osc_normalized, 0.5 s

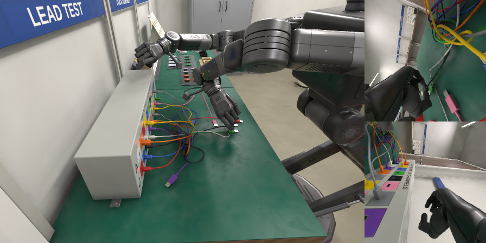R 728 -100 193, 84 34 -42, -17 91 38, 6, tips 17 32 106, 18 62 108, 6 43 74, -10 40 66, -21 39 59. L 374 71 22, -56 14 -81, -5 -99 -14, 4, tips 18 -33 106, 19 -60 108, 7 -45 63, -10 -43 56, -22 -42 51. Base. Camera 572 622 431, -2 -83 -56, -100 4 -2

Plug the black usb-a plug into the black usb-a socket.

[0.001, 0.002, -0.001, 0.000, 0.000, 0.000, 0.87, 0.000, 0.000, 0.000, 0.000, 0.000, 0.000, 0.000, 0.000, 0.000, 0.000, 0.000, 0.000, 0.000, 0.000, 0.000, -0.019, 0.016, -0.064, -0.082, 0.013, 0.074, 1.00, 0.000, 0.000, 0.000, 0.000, 0.000, 0.000, 0.000, 0.000, 0.000, 0.000, 0.000, 0.000, 0.000, 0.000, 0.000, 0.000, 0.000, 0.000]
